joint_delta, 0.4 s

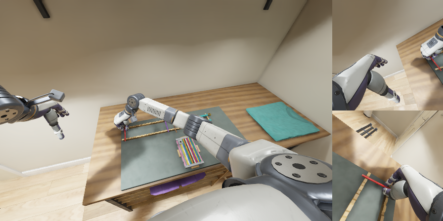R joints 53 12 -54 65 70 -65 -42, 614 12 838, 0 0 -100, 25 97 0, 0, tips 15 37 125, 16 55 126, 6 43 74, -10 40 66, -22 40 59. L joints 89 55 -80 118 61 -82 64, 546 201 1069, 0 0 -100, -100 0 0, 96, tips 15 12 123, 21 -106 124, 4 -106 125, -13 -107 122, -28 -104 102. Torso joints 717. Base. Camera 123 -34 1430, 64 -30 -71, -42 -91 0

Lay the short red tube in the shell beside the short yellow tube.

Rt501502499i501497498m500500498r500500498l501500498 B500500500
